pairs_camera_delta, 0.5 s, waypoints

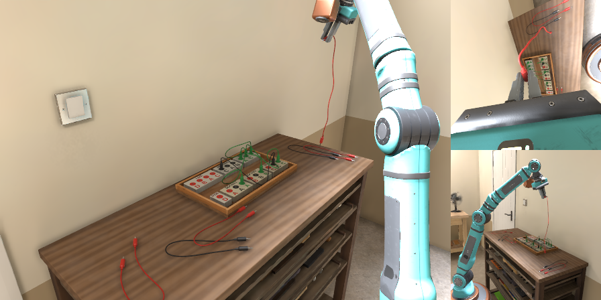R 356 -396 1180, -25 72 65, 65 62 -44, 10. Base. Camera 632, -1 -91 -41

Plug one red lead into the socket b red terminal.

position x=-4 y=+0 z=+12 rotation rx=-0.1 ry=-0.3 rz=-0.2 grip=-10 | base forward=+0 left=+0 turn_left=+0.0
